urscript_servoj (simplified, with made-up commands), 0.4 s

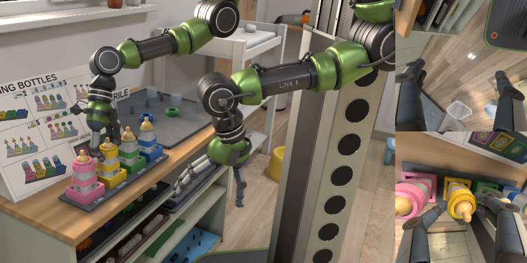R joints -22 10 69 23 -60 128, 492 -36 110, -9 -17 -98, -40 -89 20, 46, tips 0 -32 145, 12 30 146, -12 32 146. L joints 0 -29 108 0 -100 0, 258 220 119, 30 0 -95, -95 0 -30, 126, tips 0 75 145, 12 -74 147, -12 -74 147. Torso joints 784. Base. Camera 429 911 592, -18 -89 -41, -98 17 5
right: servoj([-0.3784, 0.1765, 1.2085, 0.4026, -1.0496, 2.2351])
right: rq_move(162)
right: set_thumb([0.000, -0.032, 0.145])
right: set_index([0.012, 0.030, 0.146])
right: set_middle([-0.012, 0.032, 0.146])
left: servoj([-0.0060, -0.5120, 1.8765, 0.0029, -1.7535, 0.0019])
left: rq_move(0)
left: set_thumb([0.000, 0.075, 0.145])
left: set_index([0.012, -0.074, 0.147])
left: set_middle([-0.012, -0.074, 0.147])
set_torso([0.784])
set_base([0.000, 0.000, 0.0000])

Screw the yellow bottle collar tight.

right: servoj([-0.3943, 0.1603, 1.2292, 0.2898, -0.9558, 2.5227])
right: rq_move(194)
right: set_thumb([0.000, -0.019, 0.142])
right: set_index([0.012, 0.021, 0.144])
right: set_middle([-0.012, 0.021, 0.144])
left: servoj([-0.0041, -0.5135, 1.8774, 0.0025, -1.7522, -0.0001])
